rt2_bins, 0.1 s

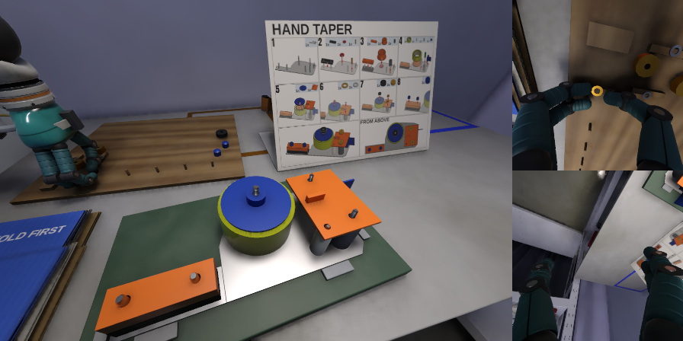R 344 -250 275, 32 -12 -94, 35 94 0, 126, tips 0 -75 146, 12 74 147, -12 74 147. L 257 469 16, 0 -1 -100, 70 72 -1, 14, tips 0 16 130, 12 -15 130, -12 -15 130. Base. Head 28 40. Camera 183 40 254, 68 36 -64, 47 -88 0

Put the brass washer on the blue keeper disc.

0 128 128 128 128 128 128 0 128 128 128 128 128 128 128 128 128 128 128 128 128 128 128 230 128 126 128 128 130 128 128 130 128 128 128 128 128 128
